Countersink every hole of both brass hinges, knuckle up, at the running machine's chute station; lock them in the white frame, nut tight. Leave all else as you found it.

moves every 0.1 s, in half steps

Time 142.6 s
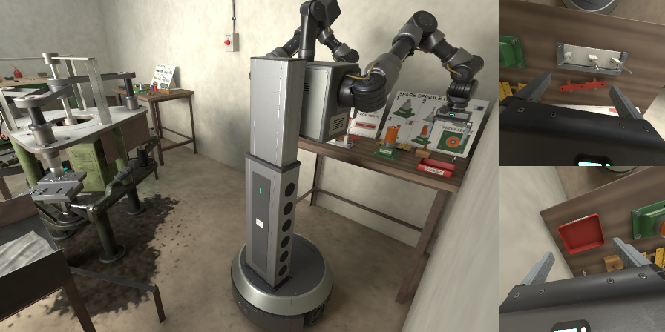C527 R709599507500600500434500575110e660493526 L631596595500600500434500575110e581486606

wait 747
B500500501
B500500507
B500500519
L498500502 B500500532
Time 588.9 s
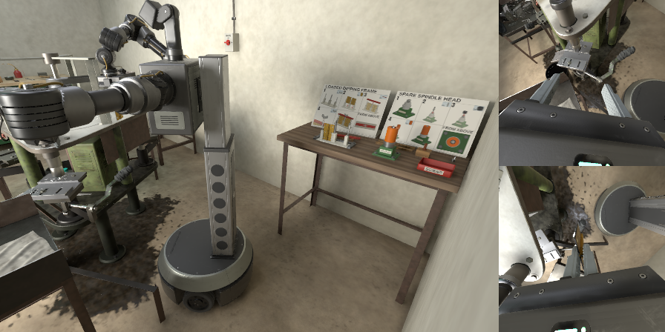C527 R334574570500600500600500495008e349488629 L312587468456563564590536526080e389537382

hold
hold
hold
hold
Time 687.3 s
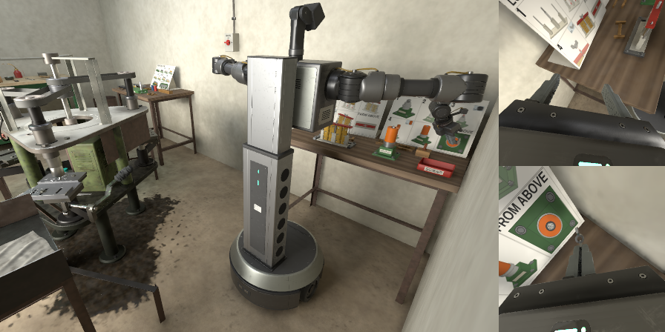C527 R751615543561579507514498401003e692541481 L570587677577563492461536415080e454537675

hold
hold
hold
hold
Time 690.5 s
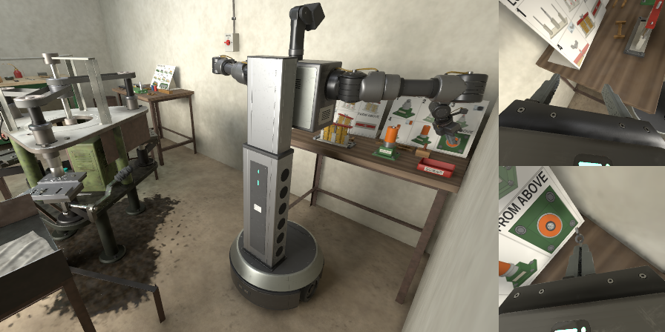C527 R750615543561579507514498401003e692541482 L570587677577563492461536415080e454537675

R465470515496490520500
R442448526491484535500
R427434533488478543500e504442538
R413424539487470548500e500422544
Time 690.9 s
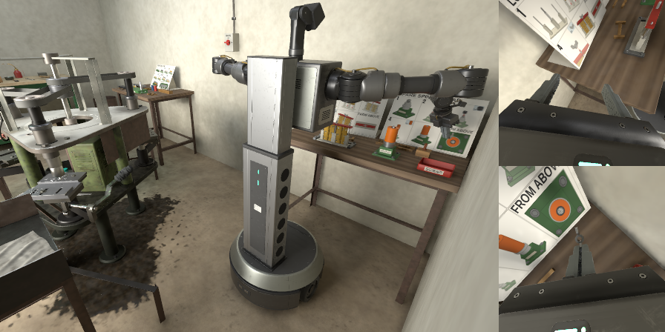C527 R741607547543590509525498403003e692534485 L570587676577563492461536415080e454537675

R409422539486462546500e494410547
R405428539488448537500e490412537
R405436539488434525500e485418528
R407450537493422515500e483432512
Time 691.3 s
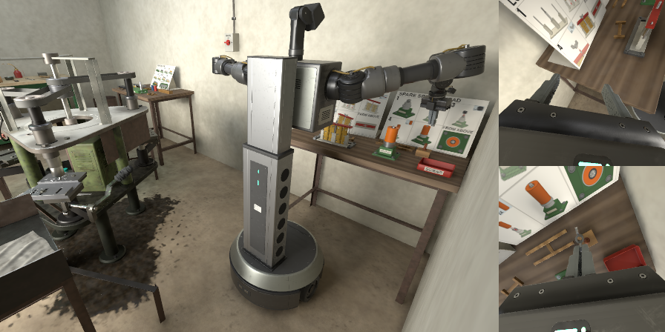C527 R723593555517598510556499417003e690518492 L570587677577563492461536415080e454537675

R413458535497416506500e484452502
R417464534498414502500e488468499
R417466536500412500500e490474503
R415468536500414502500
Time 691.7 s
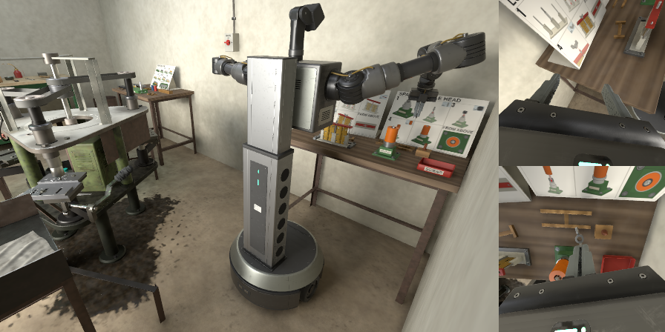C527 R706586562508598515592499461003e688510492 L570587677577563492461536415080e454537675

R411474539500414502500
R408482543500414502500
R404490547500412500500
R402498548500414500500
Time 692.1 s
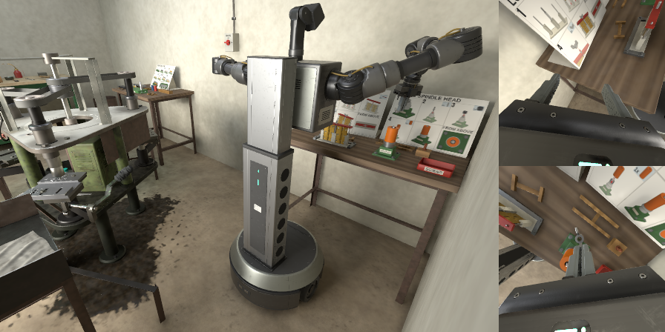C527 R688582570498599517598499518003e687506497 L570587677577563492461536415080e454537675

R400502550500414502500e494476559
R402502548500416502500
R400502550500414502500
R400504548500412500500
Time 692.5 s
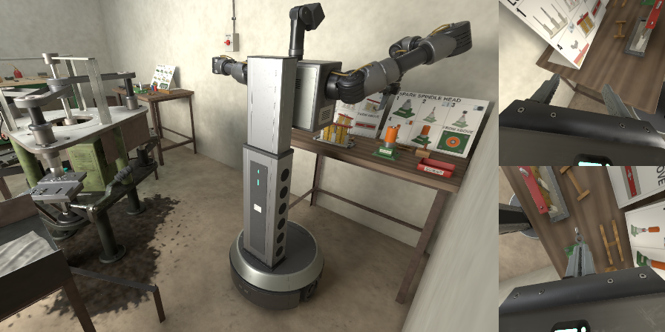C527 R668582579489599512571499570003e685501510 L570587677577563492461536415080e454537675

R400506548500414500500
R398510550500414502500
R396514550500416502500e466484602
R396522550500418502500
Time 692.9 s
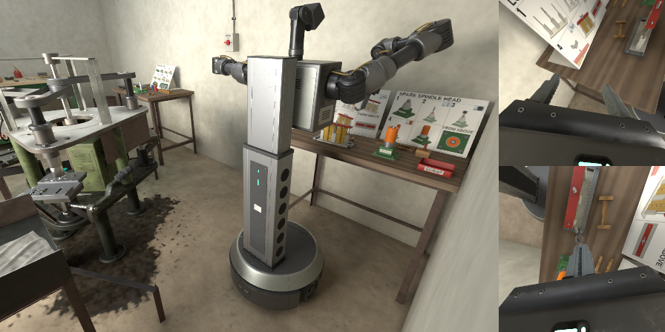C527 R649584589484599504520500598003e680498529 L570587677577563492461536415080e454537675

R398526548500420500500
R406532545500426500500
R417540538500436500500
R448546523500460502500
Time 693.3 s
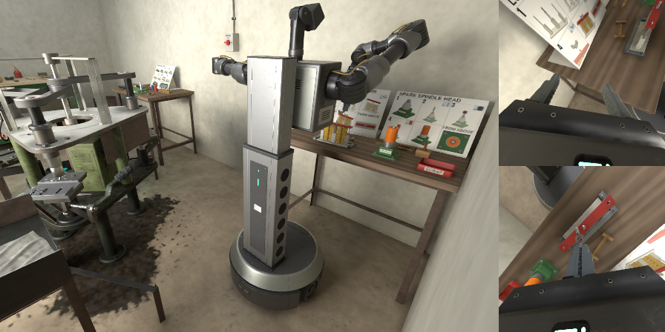C527 R630590598484599495469500595003e671499551 L570587677577563492461536415080e454537675

R479546508
R500530500502498502500
R504512498502500500500
hold
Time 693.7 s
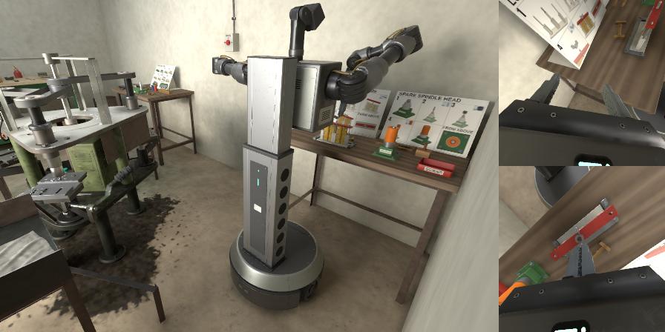C527 R627597599484599494462499593003e670503555 L570587677577563492461536415080e454537675

hold
R498500500
hold
hold
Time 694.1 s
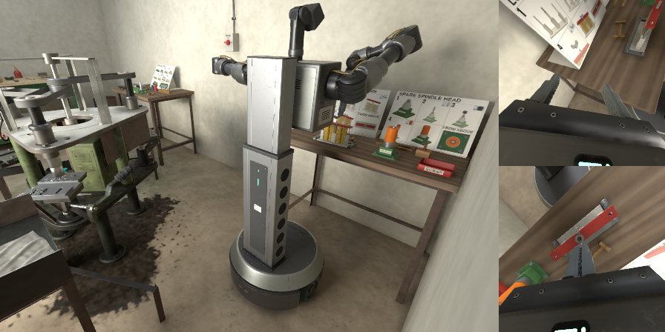C527 R627597599484599494462499593003e670503555 L570587677577563491461536415080e454537675

hold
hold
hold
hold
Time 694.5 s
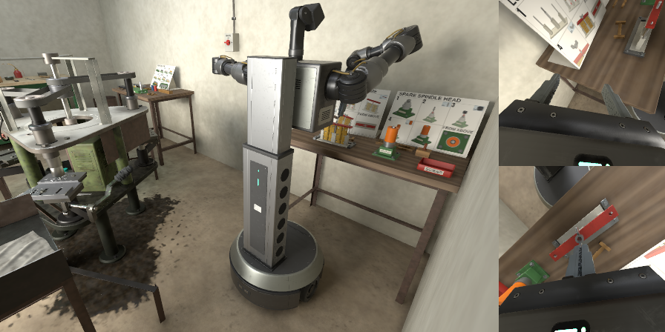C527 R627597599484599494462499593003e670503555 L570587677577563492461536415080e454537675

hold
hold
hold
hold
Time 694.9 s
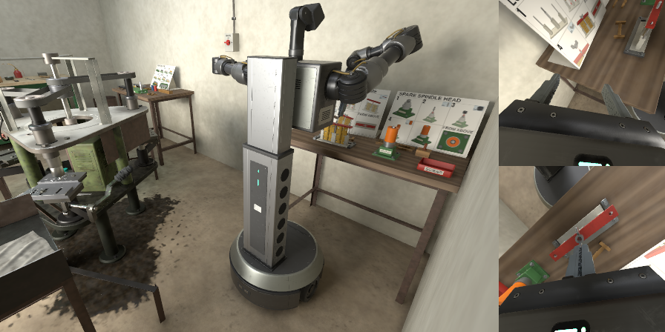C527 R627597599484599494462499593003e670503555 L570587677577563492461536415080e454537675

hold
hold
hold
hold
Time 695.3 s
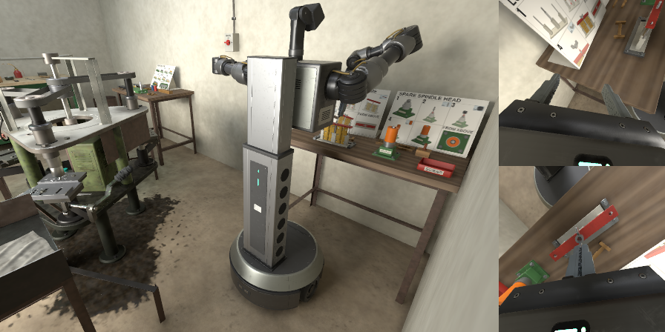C527 R627597599484599494462499593003e670503555 L570587677577563492461536415080e454537675

hold
hold
hold
hold
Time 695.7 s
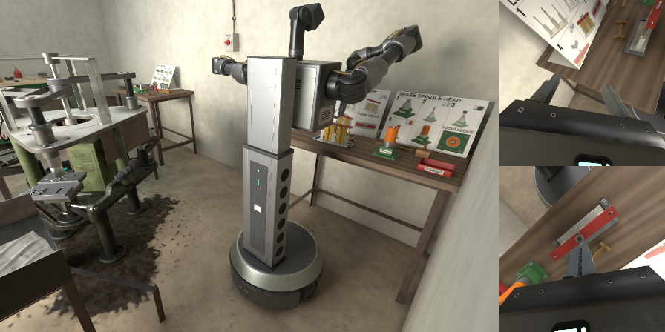C527 R627597599484599494462499593003e670503555 L570587677577563492461536415080e454537675

hold
hold
R502504500
R502508500
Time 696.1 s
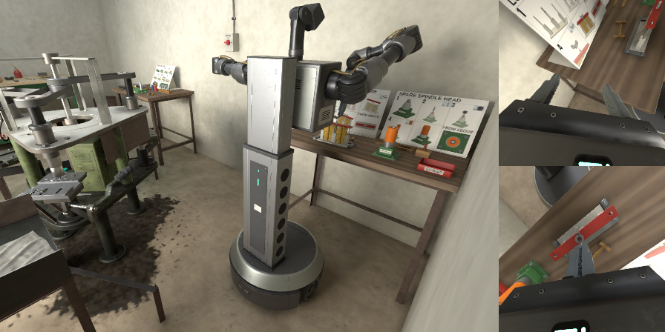C527 R627597599484599494462499593003e670503555 L570587677577563492461536415080e454537675

R502512500
R502512500500500498500
R502512502
R502510502
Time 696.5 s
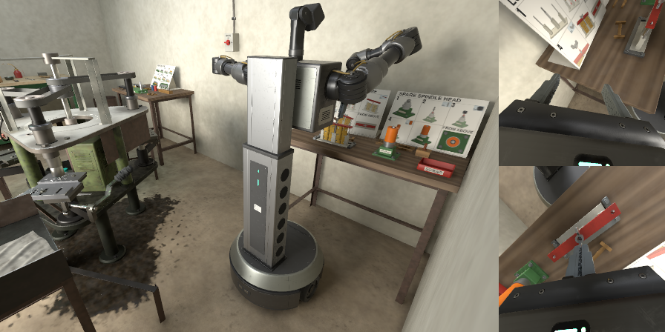C527 R627599599485599494462500593003e670504556 L570587677577563492461536415080e454537675

R502512500
R502512498
R502512498
R500512500
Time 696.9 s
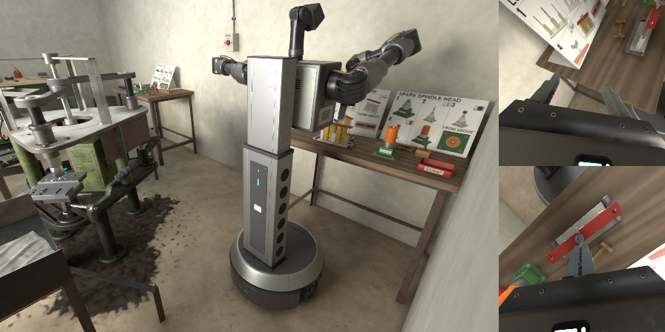C527 R627601599485599494463500593003e671506557 L570587677577563492461536415080e454537675

R500512500
R500498500
hold
hold
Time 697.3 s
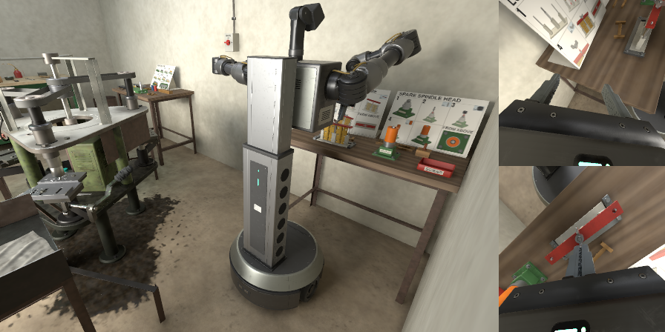C527 R627602599485599494463500593003e671507557 L570587677577563492461536415080e454537675

hold
hold
hold
hold
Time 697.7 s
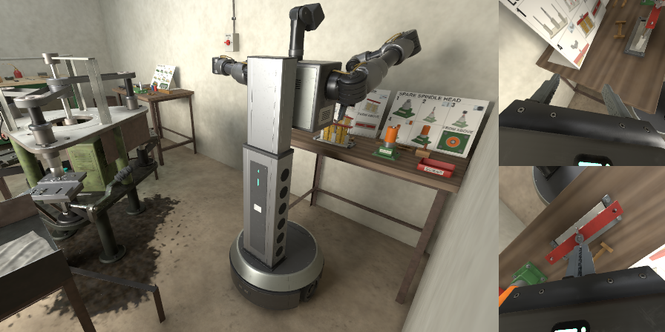C527 R628602599485599494463500593003e671507557 L570587677577563492461536415080e454537675

hold
hold
hold
hold
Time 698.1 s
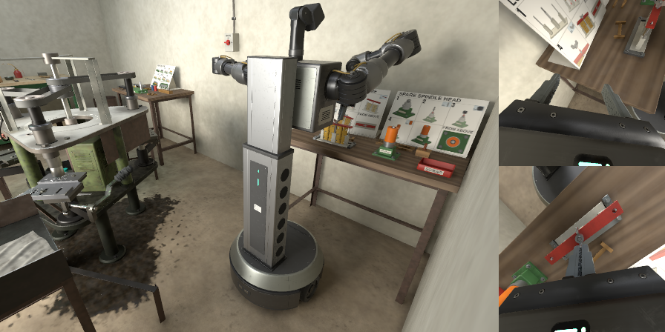C527 R627602599485599494463500593003e671507557 L570587677577563492461536415080e454537675

hold
hold
hold
hold
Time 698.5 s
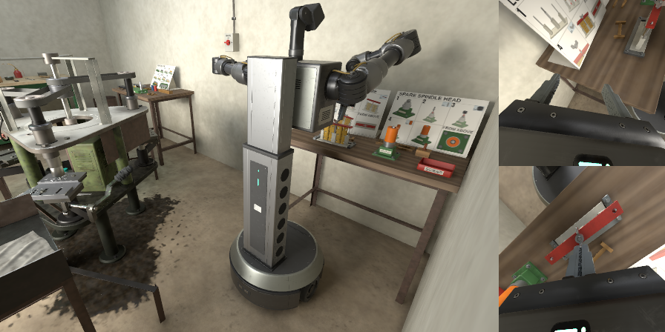C527 R628602599485599494463500593003e671507557 L570587677577563492461536415080e454537675

hold
hold
hold
hold
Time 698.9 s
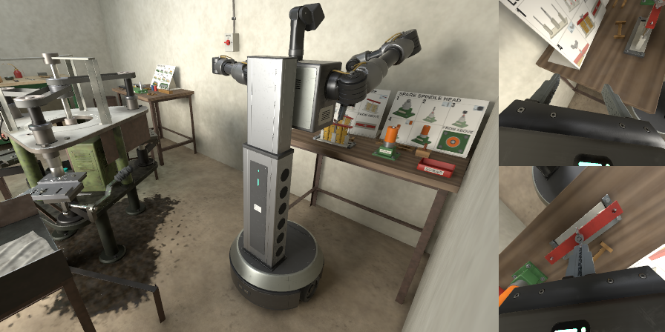C527 R627602599485599494463500593003e671506557 L570587677577563492461536415080e454537675

hold
hold
hold
hold
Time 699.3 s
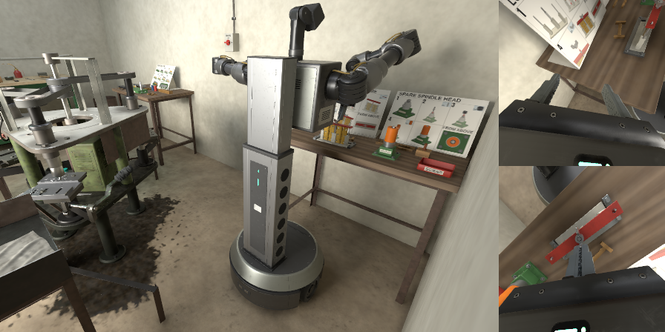C527 R627602599485599494462500593003e671506557 L570587677577563492461536415080e454537675

hold
hold
hold
hold
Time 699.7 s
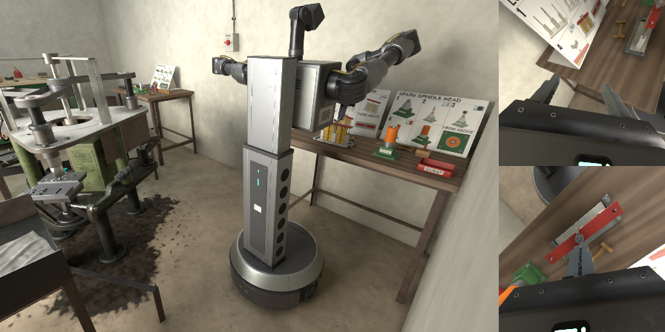C527 R627602599485599494463500593003e671506557 L570587677577563492461536415080e454537675

hold
R500500500500500500527
hold
hold
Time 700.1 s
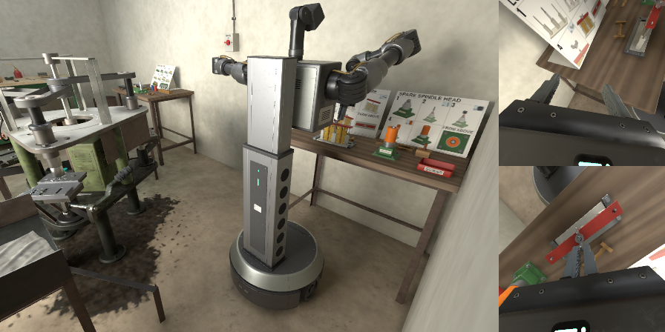C527 R627602599485599494463500593015e671506557 L570587677577563492461536415080e454537675

hold
hold
hold
R498500498500498498500
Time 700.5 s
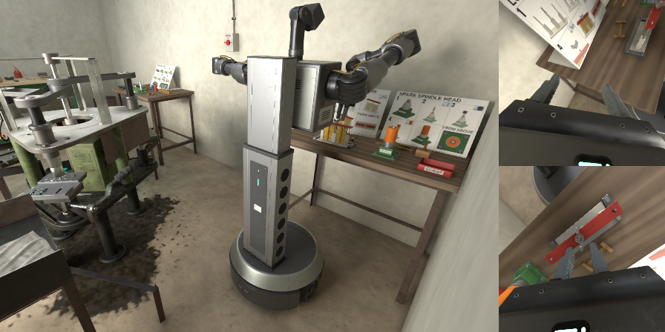C527 R627602599485599494463500593030e671507557 L570587677577563492461536415080e454537675

R496502496502498496500
R491504495505500491500
R487506495505500489500
R487506495505500487500
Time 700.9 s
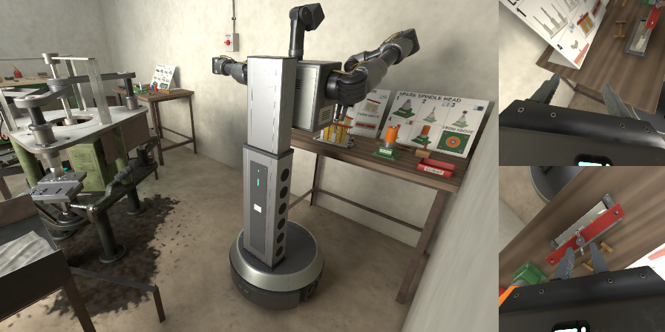C527 R626603599490599496462500592030e669506559 L570587677577563492461536415080e454537675

R488506497505500487500
R487506495505500487500
R487506495503500490500
R489506495503500492500
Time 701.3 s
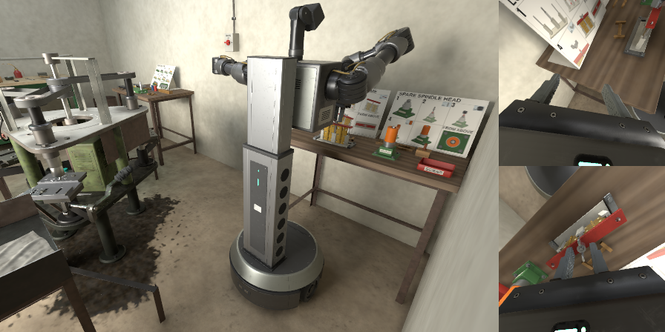C527 R624604598498600499462500592030e665504562 L570587677577563492461536415080e454537675

hold
hold
hold
R500500500500500500470
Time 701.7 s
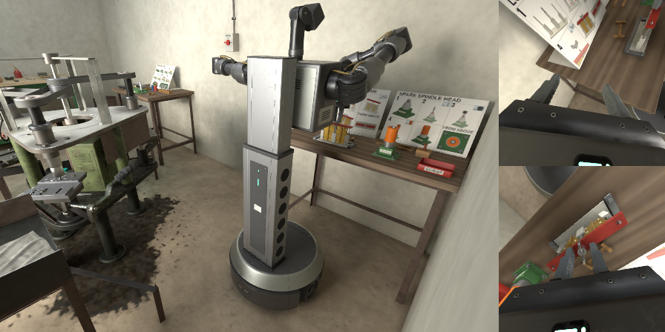C527 R623605597500600500462500592030e664504564 L570587677577563492461536415080e454537675

hold
hold
hold
hold
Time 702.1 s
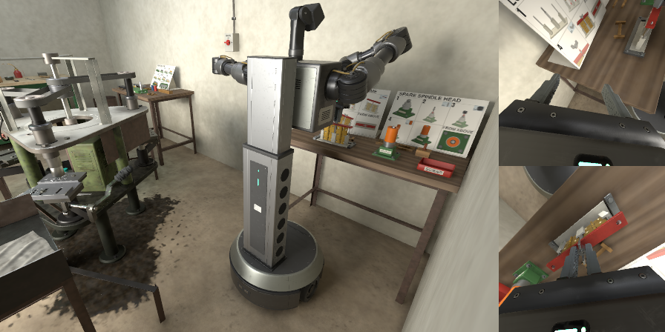C527 R623605597500600500462500592015e664504564 L570587677577563492461536415080e454537675

hold
hold
hold
R500500500500542500500
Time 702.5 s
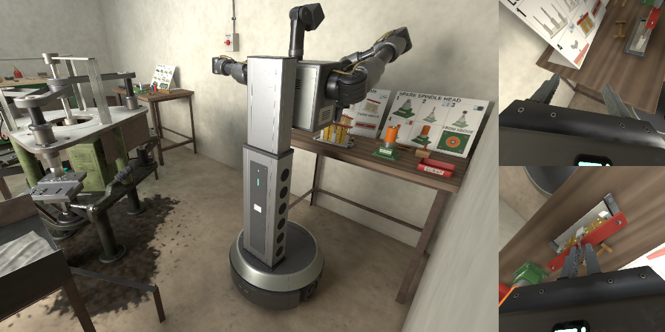C527 R623605597500600500462500592015e664504564 L570587677577563492461536415080e454537675

R500500500500582500500
R500500500500606500500e502502500
R500500498500608500500
R500500500500608498500
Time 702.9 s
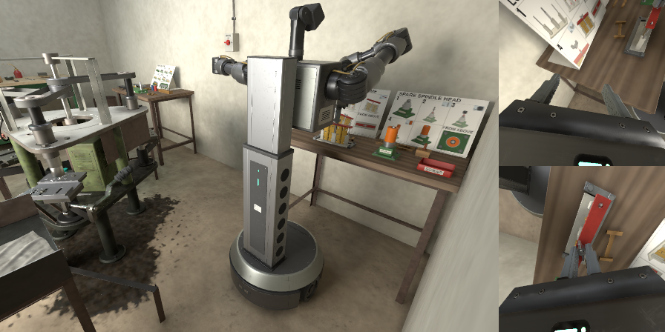C527 R623605597500600500524500597015e664505564 L570587677577563492461536415080e454537675

R500500500500606500500
R500500498500608500500
R500500498500608500500
R500500498500608500500e502504500
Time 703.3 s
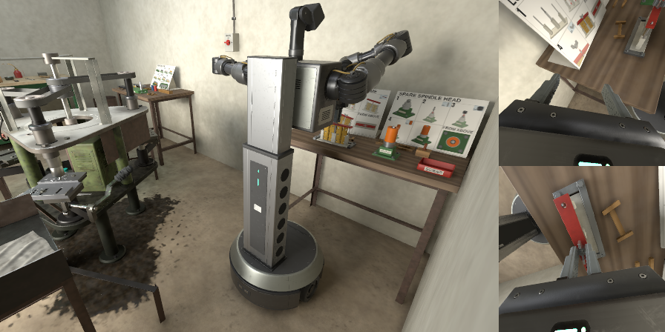C527 R623605597500600500583500556015e666507564 L570587677577563492461536415080e454537675

R500500498500608500500
R500500498500608500500
R500500498500606500500
R498500498500608500500
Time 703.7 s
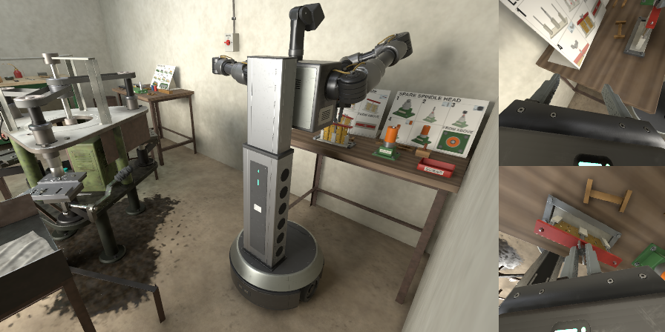C527 R623605598500600500599500486015e667509564 L570587677577563492461536415080e454537675

R498500498500608500500e502504500
R498500498500608500500
R498500498500608500500
R498500498500608500500
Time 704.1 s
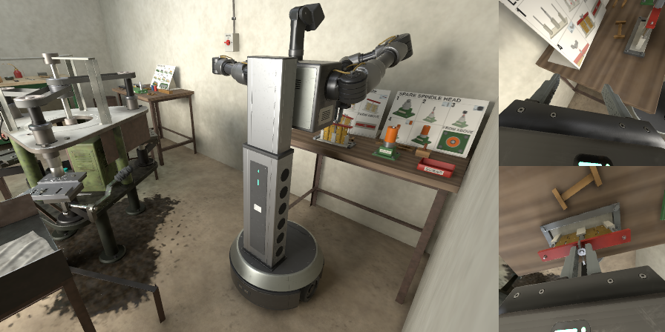C527 R623605597500600500563500422015e667510563 L570587677577563491461536415080e454537675

R498500500500606500500e502506502
R498500500500606500500
R498500500500608500500
R498500500500608500500
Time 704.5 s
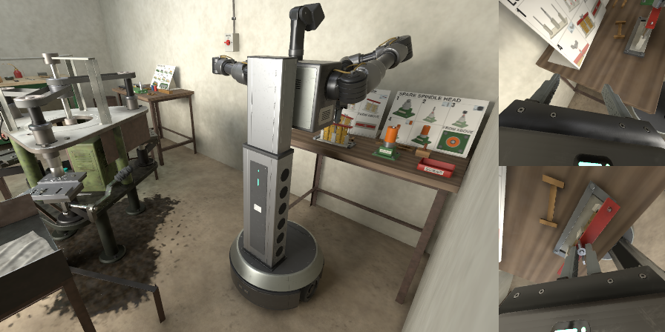C527 R623605597500600500495500400015e668512564 L570587677577563492461536415080e454537675

R498500500500602502500e500504500
R498500500500566502500
R498500500500528500500
hold
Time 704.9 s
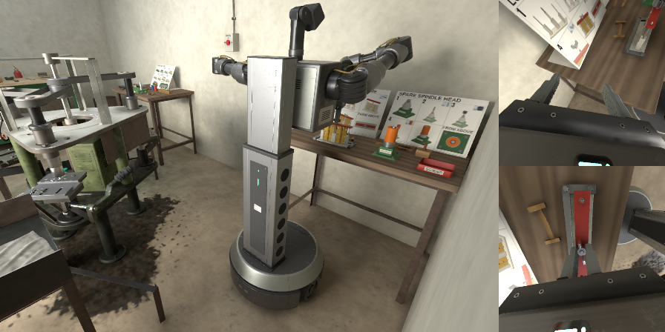C527 R623605597500600500449500414015e668512564 L570587677577563492461536415080e454537675

hold
hold
hold
R498500500500500502537
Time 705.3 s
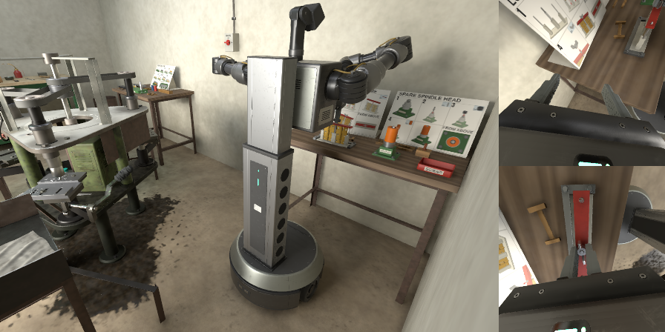C527 R623605597500600500449500414015e668512564 L570587677577563492461536415080e454537675

hold
hold
R500500500500498500500
hold
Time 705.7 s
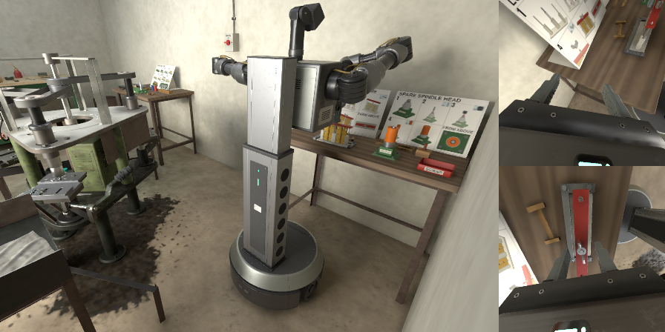C527 R623605598499600500449500414052e668512563 L570587677577563492461536415080e454537675

hold
hold
R500500498500472500500
R500500498500430500500
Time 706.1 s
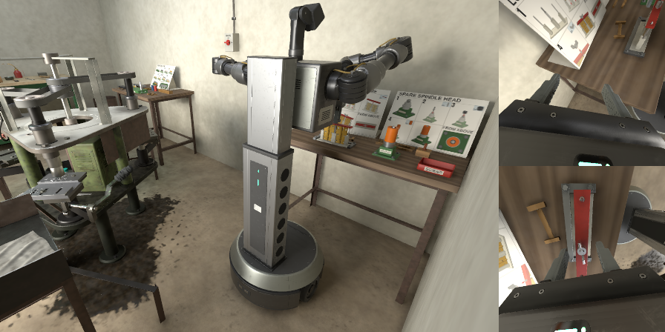C527 R623605598499600500450500413052e668512563 L570587677577563492461536415080e454537675

R500500500500398500500
R500500500500388500500
R500500500500386500500e494488501
R500498500500386500500
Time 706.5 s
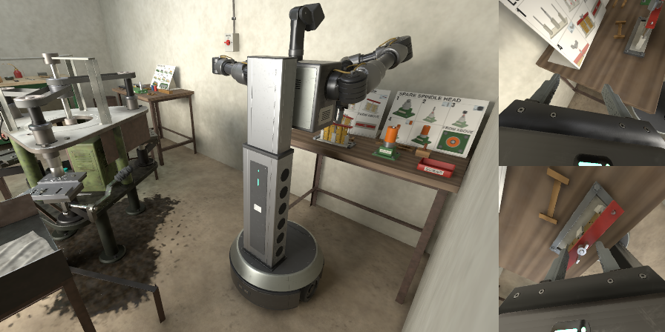C527 R623605597499600500525500403052e668512564 L570587677577563492461536415080e454537675

R500498500502386500500
R500500500502386500500
R502500498500386500500e494490501
R500500500500386500500
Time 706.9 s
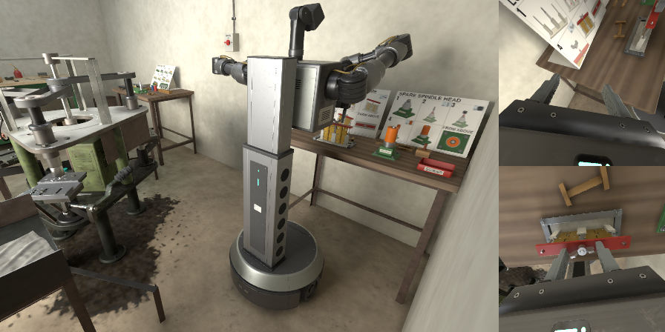C527 R623605597499600500581500441052e667510564 L570587677577563492461536415080e454537675

R500500500500386500500
R500500500500386500500
R500500500500386500500e492486501
R500500500500388500500
